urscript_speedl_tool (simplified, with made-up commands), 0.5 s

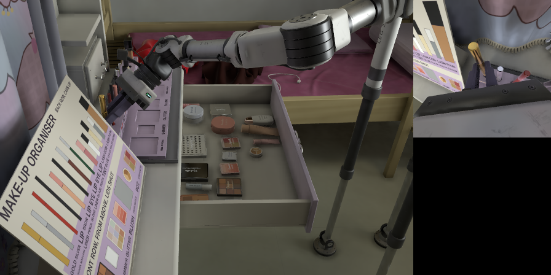R -232 559 866, -69 58 -43, -53 1 85, 14. Base. Camera 804, 1 58 81, 100 -2 0

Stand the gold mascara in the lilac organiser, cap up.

speedl(in_tool([-0.026, 0.001, 0.018, 0.01, 0.00, -0.01]), a=5)
rq_move(233)
set_base([0.000, 0.000, 0.000])
